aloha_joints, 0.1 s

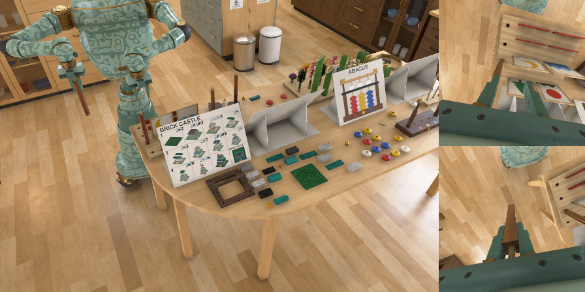R joints 87 50 -81 117 127 -117 106, 405 -211 345, 1 0 -100, 0 100 0, 20. L joints 90 21 -92 85 121 -106 109, 494 84 299, -1 1 -100, -21 98 1, 45. Torso joints 428. Base. Camera 1865 139 1209, -70 17 -69, 25 97 -2
[1.566, 0.369, -1.604, 1.477, 2.103, -1.842, 1.906, 0.41, 1.511, 0.875, -1.406, 2.044, 2.219, -2.047, 1.847, 0.18, 0.428, 0.000, 0.000, 0.000]

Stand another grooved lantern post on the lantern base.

[1.555, 0.265, -1.601, 1.335, 2.090, -1.829, 1.894, 0.41, 1.511, 0.875, -1.406, 2.045, 2.219, -2.046, 1.848, 0.00, 0.428, 0.000, 0.000, 0.000]
